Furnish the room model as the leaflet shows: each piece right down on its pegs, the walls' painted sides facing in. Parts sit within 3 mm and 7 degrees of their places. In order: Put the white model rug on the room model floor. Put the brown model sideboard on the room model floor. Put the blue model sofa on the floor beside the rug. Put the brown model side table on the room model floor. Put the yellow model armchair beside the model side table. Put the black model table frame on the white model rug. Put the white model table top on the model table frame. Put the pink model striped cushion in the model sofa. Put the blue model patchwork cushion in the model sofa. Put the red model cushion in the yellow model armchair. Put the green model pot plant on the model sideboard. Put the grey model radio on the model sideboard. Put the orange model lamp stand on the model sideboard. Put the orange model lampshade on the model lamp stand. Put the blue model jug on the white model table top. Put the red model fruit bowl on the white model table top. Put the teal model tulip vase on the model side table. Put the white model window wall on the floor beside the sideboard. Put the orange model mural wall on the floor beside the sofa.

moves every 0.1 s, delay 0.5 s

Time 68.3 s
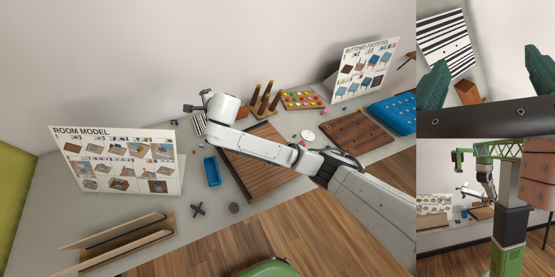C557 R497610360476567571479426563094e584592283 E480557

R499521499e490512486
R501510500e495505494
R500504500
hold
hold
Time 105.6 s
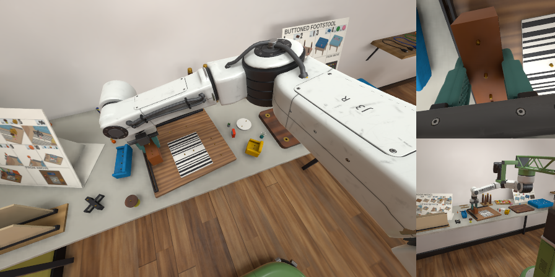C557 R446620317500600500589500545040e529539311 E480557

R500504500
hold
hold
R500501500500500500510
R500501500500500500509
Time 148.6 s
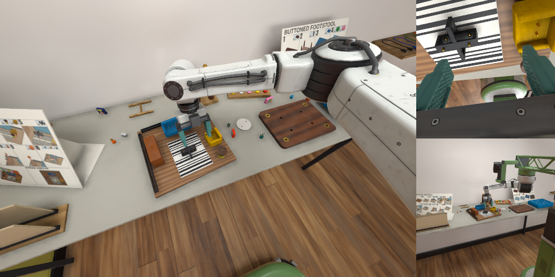C557 R492614324513595472590501543088e562541315 E480557

R543511530507503502500
R543516529507503503500e530505487
R542522526507502503500
R539526523507502502500
R534531519506502502500
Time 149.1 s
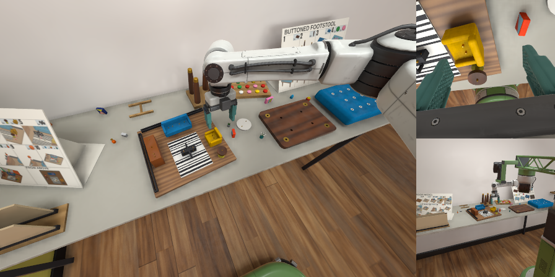C557 R515611341507598483592500539088e583535312 E480557

R528532516505502502500
R517526510504502501500
R508517505
R503509502502501500500
R501504501
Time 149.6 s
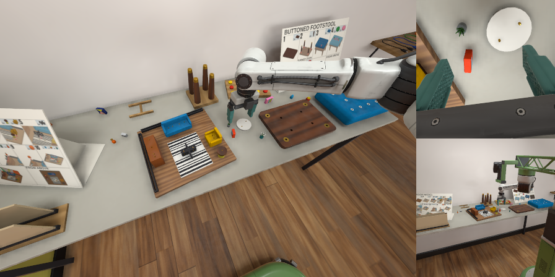C557 R536622355502600495594500534088e598540305 E480557

hold
hold
R500506499500499500500e498501501
R500512499e498503500
R500514500
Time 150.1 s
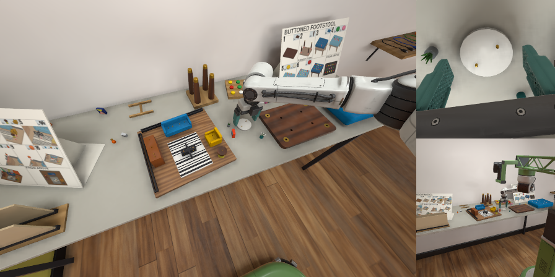C557 R543632359500600500595500532088e601548301 E480557

R500511500
R500506499
R501502500
hold
R500500500500500500476
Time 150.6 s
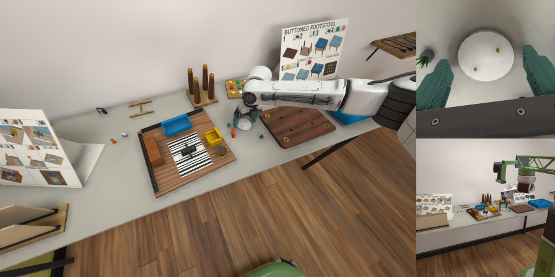C557 R543636359500600500594500533088e601549301 E480557

hold
hold
hold
hold
hold
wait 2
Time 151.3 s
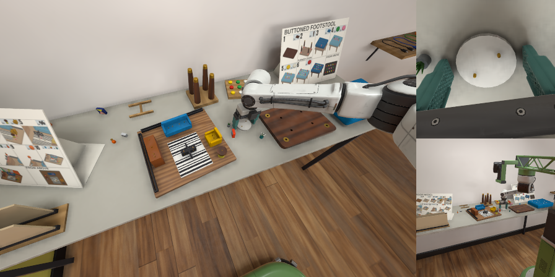C557 R543638359500600500594500533088e600551301 E480557

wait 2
R500491500500502500490
R498482499500505500500
R493473496500510500500
R486468492500515500500
R479466488500518500500e500484504
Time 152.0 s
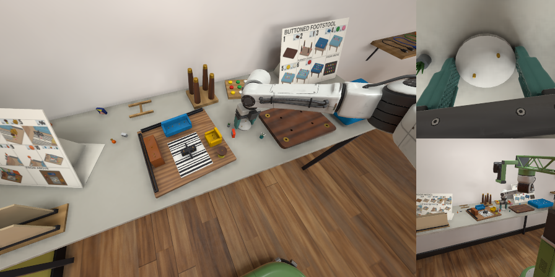C557 R543638359500600500594500533071e600551301 E480557

R472467484499518500500
R466472480499518500500
R463477476500519500500
R462482475500519500500
R461486474499518500500e482499509
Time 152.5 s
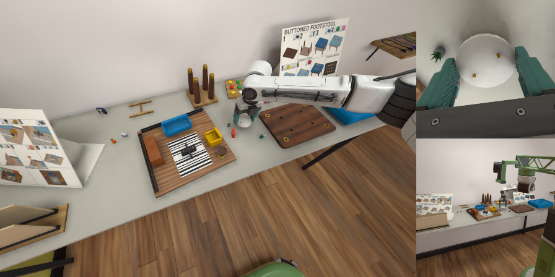C557 R540628357500600500598500519071e602546301 E480557

R459492473499518501500e478501510
R459496471500519500500e477504509
R459501471500519500500e473508509
R459504472500519500500
R459508473500519500500
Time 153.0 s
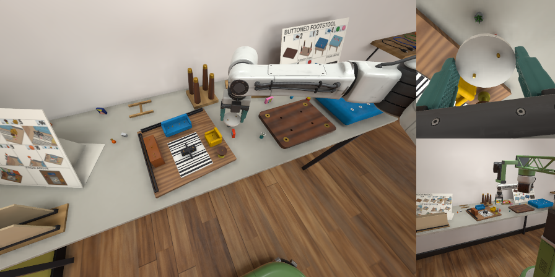C557 R523614347500600500599500485071e597542305 E480557

R460511473500518501500
R462514475500517501500
R466515478500516500500
R475512485500512500500
R485508491500508500500e487506500
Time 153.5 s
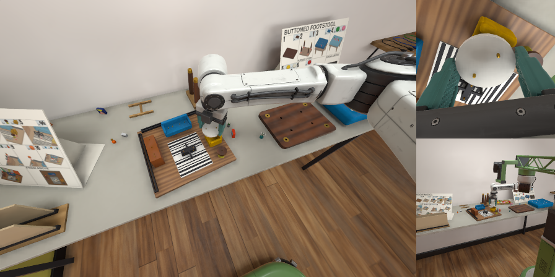C557 R501613332500600500588500452071e584545310 E480557

R493504495e493500501
R497501498500502500500
R499500499
hold
hold
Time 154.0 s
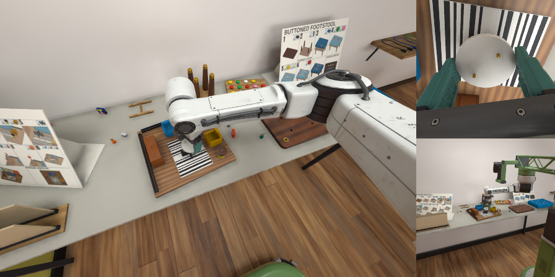C557 R482620319500600500570500429071e568554311 E480557

hold
R501502500
R501505500
R501507500
R500508500
R500507500
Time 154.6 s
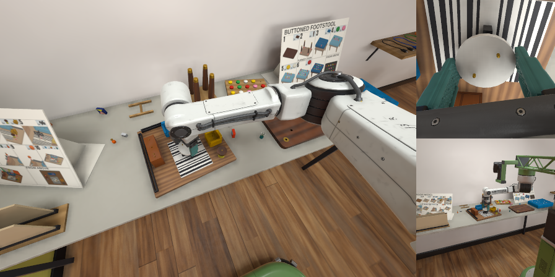C557 R480621318500600500567500426071e566554311 E480557

R500505499
R500504500
R500504500
hold
hold
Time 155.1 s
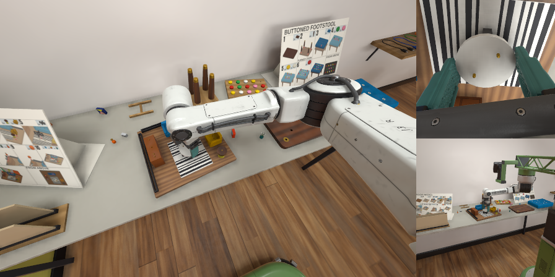C557 R480624318500600500567500426071e566556311 E480557

hold
hold
R500501500500500500510
hold
hold
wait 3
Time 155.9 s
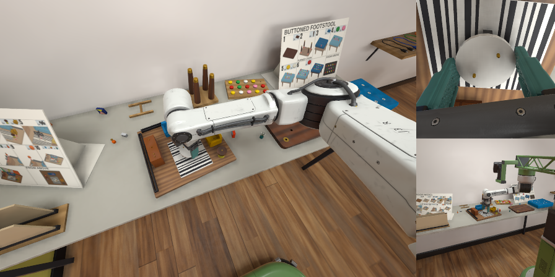C557 R480626318500600500567500426071e566557310 E480557

R500497500
R500492499
R500489500
R500489500
R500491500
hold
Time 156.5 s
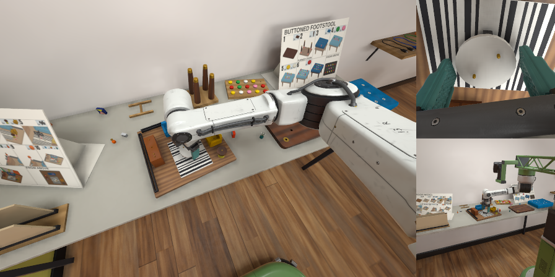C557 R480626318500600500567500426081e565557310 E480557

hold
hold
R506496504500504500480
R513492510499508501500
R522487518498512502500
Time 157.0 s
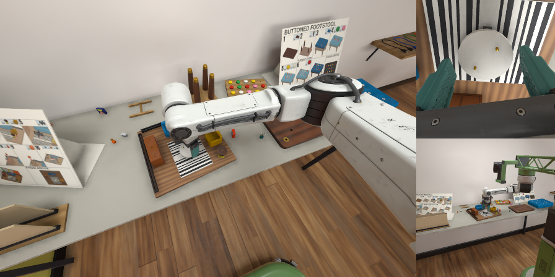C557 R480622318500600500567500426081e566555311 E480557

R529485523498516503500
R533485526498518503500e534494494
R534487527498519503500e533494493
R535489528499519503500e532497491
R536492528499519504500e531500489
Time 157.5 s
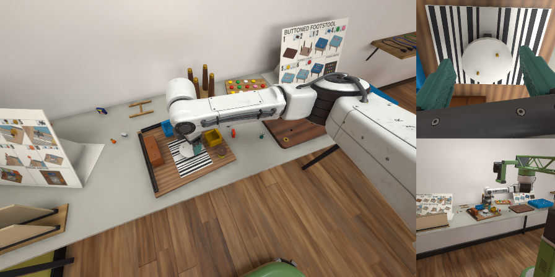C557 R484620321499600499561500421081e569555311 E480557

R537495528499519504500
R537496527499519504500
R537498527500519503500
R538500528500519503500
R538502528500519504500e520503487
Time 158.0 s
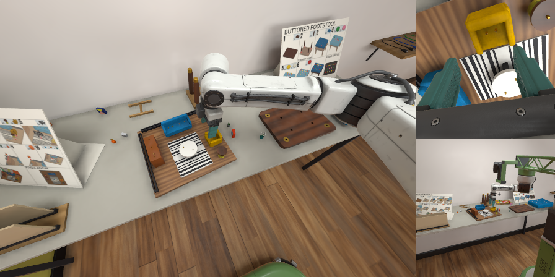C557 R502612335492600498531500405062e586553307 E480557

R539503528500519504500e519502487
R539504528501519504500e516504488
R539506529501519503500e514506488
R539506529502519503500e511506490
R539507529502519503500e509506491
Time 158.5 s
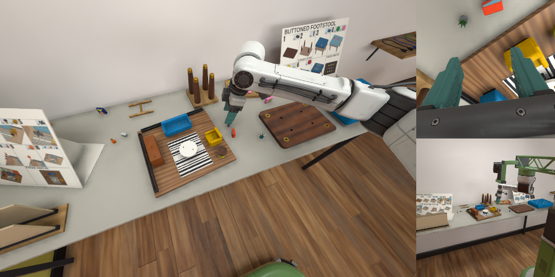C557 R522611350484599500496500400061e600555300 E480557

R540509530502519503500e506506492
R539510531502519503500e504506493
R540510531503519503500e502505496
R540512531503519503500e500505498
R540512532503519503500
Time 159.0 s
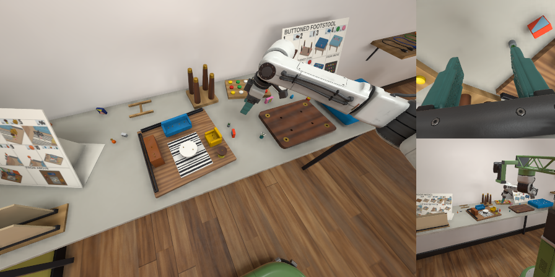C557 R543615366479597509461500408061e608557294 E480557

R539512532503518503500
R538512531503518502500
R535512528503517501500
R525509521503512501500
R515505513502507501500
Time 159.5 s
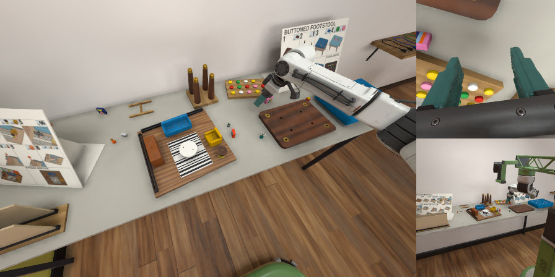C557 R564621383478596520432500427061e609560291 E480557

R507502507501503500500
Re499496502
R500499501
R500500500500501500500
R500500500
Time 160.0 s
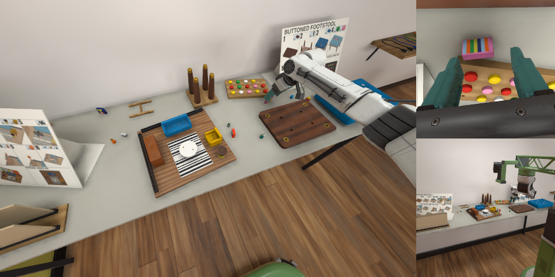C557 R582626397481594530414499449061e604562294 E480557

hold
R500500500
R500506499501502499500
R499512498501505499500
R499514498
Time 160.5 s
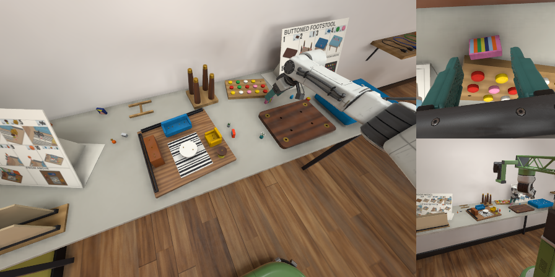C557 R583627398482594530413499451061e603561295 E480557

R500511500
R501506500
hold
hold
R500500500500500500476
hold
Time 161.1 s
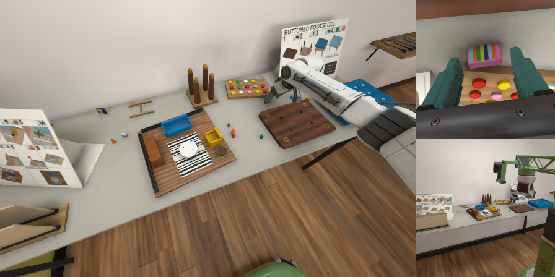C557 R583631397484594532411501455061e602564294 E480557

hold
hold
hold
hold
hold
hold
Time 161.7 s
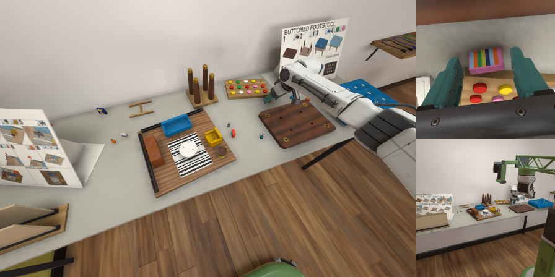C557 R583633398484593532411501455060e602564294 E480557

R497494498500500500490
R492489496
R479487491
R466488485e508503493
R458488481e507504493
R455487479e503505495
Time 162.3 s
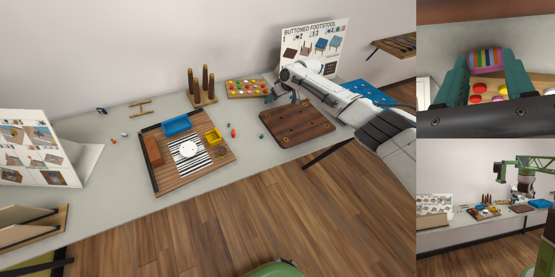C557 R583633397484593532411501455043e602564294 E480557

R454487479e499506497
R454486479e497504500
R454487479e494504502
R454487479e492504504
R454487479e489503506
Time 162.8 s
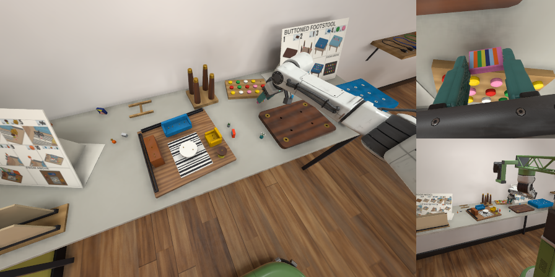C557 R567626391485593532411501455043e605565291 E480557

R454487479e487503507
R454487479e485501509
R454488479e483501510
R454488479e481500511
R454489479e479500511
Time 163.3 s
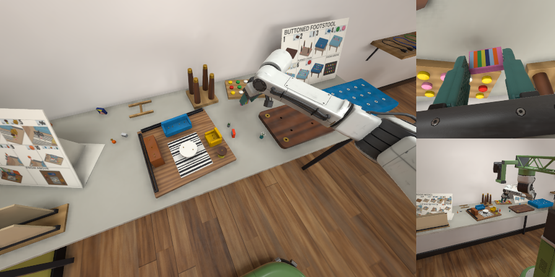C557 R543619379485593532411501455043e603568291 E480557

R454489479e477499512
R453491479500500501500e474500512
R453494479e472501511
R453497479e469502510
R452502481e466502509
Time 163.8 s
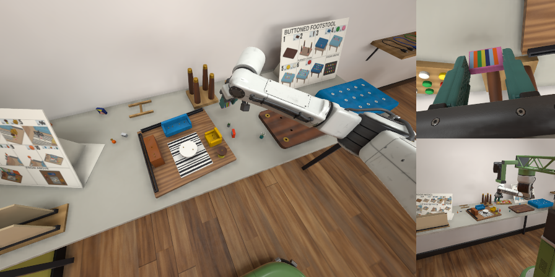C557 R518613368485593532411501455043e595569296 E480557

R452506482e464503508
R455509485e465503506
R460511488e468503503
R472509492
R483506495
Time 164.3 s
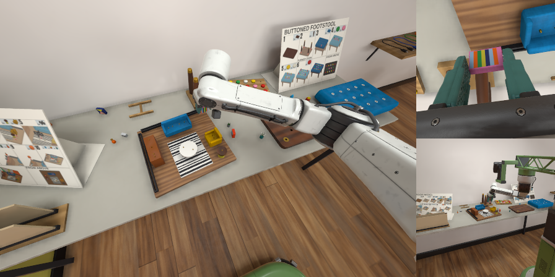C557 R493609356484593532411500455043e581569302 E480557

R492503497
R496501499
hold
hold
hold
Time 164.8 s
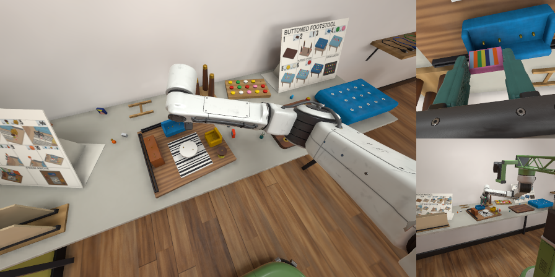C557 R473614350484593532411500455043e563570305 E480557

R500502499
R500505499
R500507500
R500506500
R500506500
R500506500
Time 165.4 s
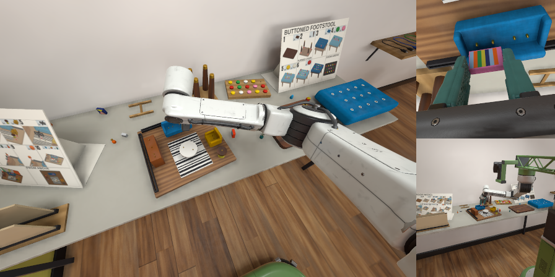C557 R471615350484593532411500455043e561571304 E480557

R500505500
R500504499
hold
hold
R500500500
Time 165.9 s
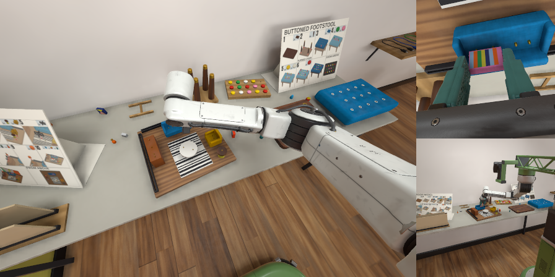C557 R471619350484593532411500455043e561573304 E480557

hold
R500500500499500500510
hold
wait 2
R500500500
hold
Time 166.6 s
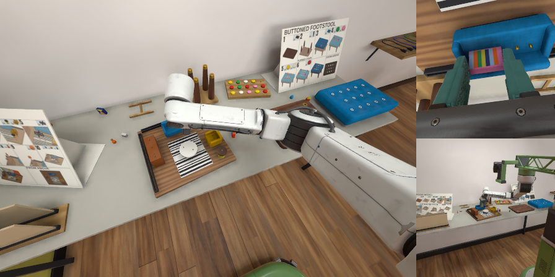C557 R471620350484593532411500455043e561573303 E480557

R500499500
R500494500
R500489500
R500488500
R500490500
R500493500
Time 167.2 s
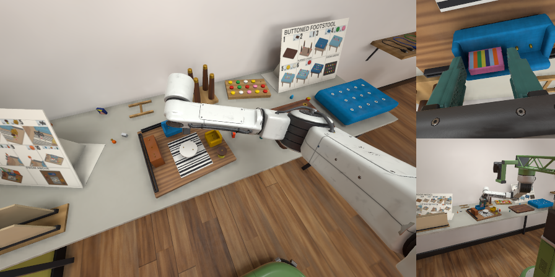C557 R471620350484594531411500455053e561573303 E480557

Re501496503
hold
hold
R494495500500496500468
R486490500500491500500
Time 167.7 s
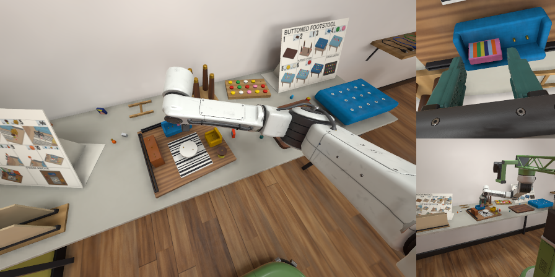C557 R471615350484594531411500455053e561572304 E480557

R478488500500486500500
R472489501500483500500
R468494501500481500500
R467499500500481500500e478486505
R468506500500481500500e478489503
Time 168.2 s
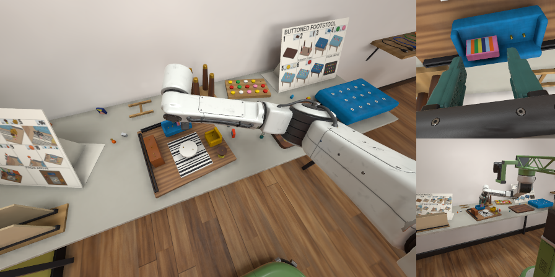C557 R469613350483594531413500451053e561570305 E480557

R470509500501481500500e477493501
R476510500500485500500e482496499
R483507500500489501500
R491504500500494501500
hold
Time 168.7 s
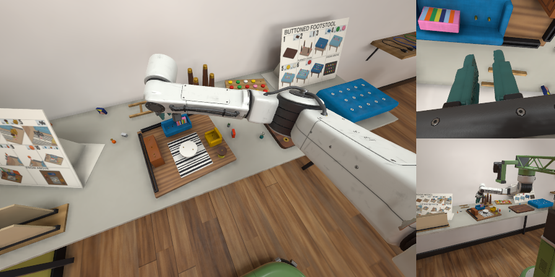C557 R454611350474594523433500426021e551563308 E480557

hold
hold
B501501500
B505506500
B511512500
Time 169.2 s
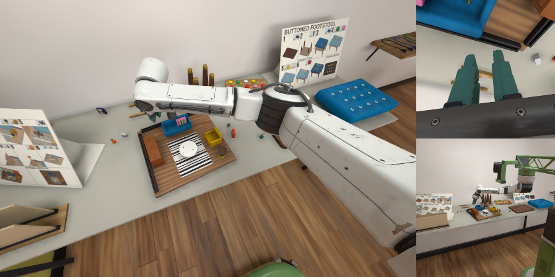C557 R444615350469594518450500413021e542561308 E480557

B517517500
B522522500
B526527500
B530531500
B532534500
B534535500
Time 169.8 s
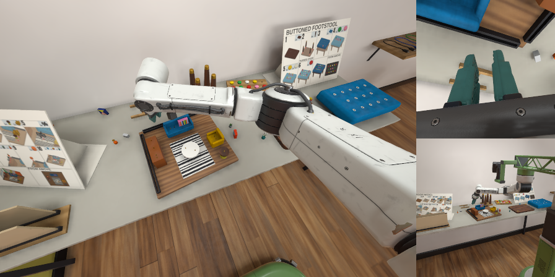C557 R444615350469593518450500414021e542561308 E480557

B535536500
B535536499
B533535499
B531533500
B528529500
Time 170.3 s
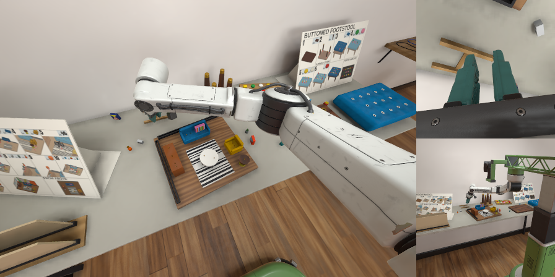C557 R444615350469593518450500414021e542561308 E480557

B524525500
B520521500
B514515500
B509509500
hold
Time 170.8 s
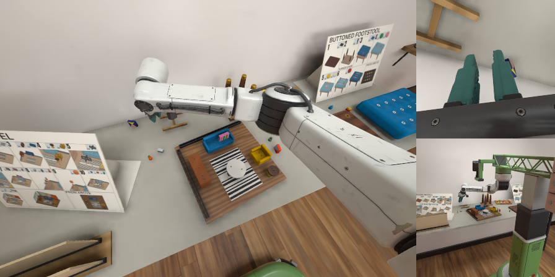C557 R444615350469594518450500414021e542561308 E480557

R500500500
hold
hold
hold
R499500500500499500500
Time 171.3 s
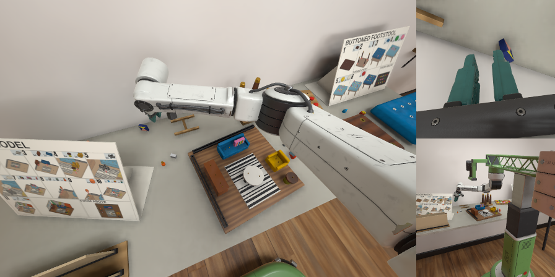C557 R444615350469594518450500414021e542561308 E480557

R494503500500496500500
R487506500500492500500
R479511500500488500500
R474515501500485500500
R472516501500483500500
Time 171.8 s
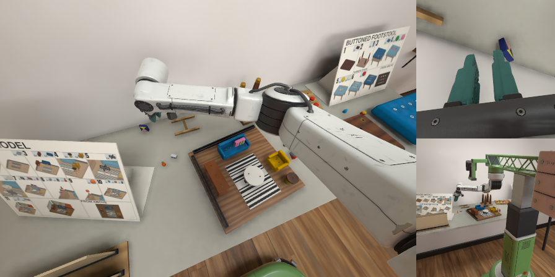C557 R444615350469593518450500414021e542561308 E480557

R474515501501483500500
R479512500501487500500
R486508500500491500500
R493503500500495500500
R497501500
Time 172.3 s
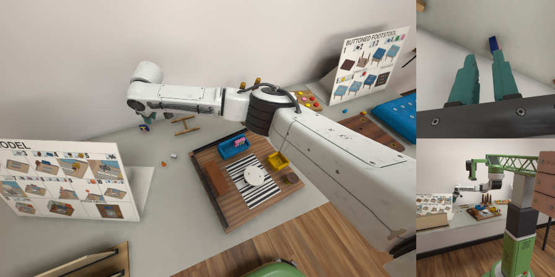C557 R436620350467594512465500406021e533560307 E480557

hold
hold
hold
R499505501500499500500
R499510501
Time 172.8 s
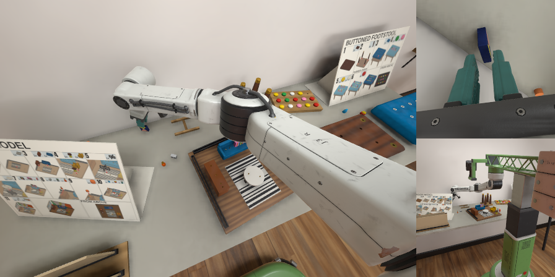C557 R426625350465594505486500401021e519558302 E480557

R499511500500499500500
R500508500
R500505500
hold
hold
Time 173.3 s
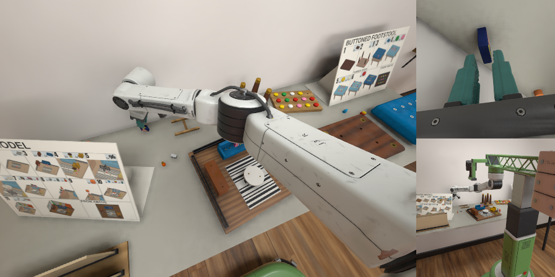C557 R426627351465594505487500401021e518558302 E480557

R500499499500500500486
hold
R500500500
hold
hold
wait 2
